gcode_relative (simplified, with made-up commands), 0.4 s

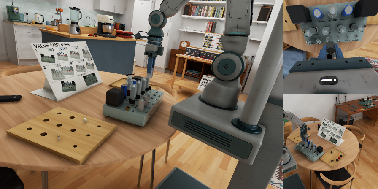R 369 101 949, 0 0 -100, 33 -94 0, 27. Base. Camera -99 772 1128, 56 -75 -35, -77 -63 13

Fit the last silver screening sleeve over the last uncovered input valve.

G91 G1 X-16.9 Y8.9 Z-40.5 A0.0 B0.0 C0.0 S16.6
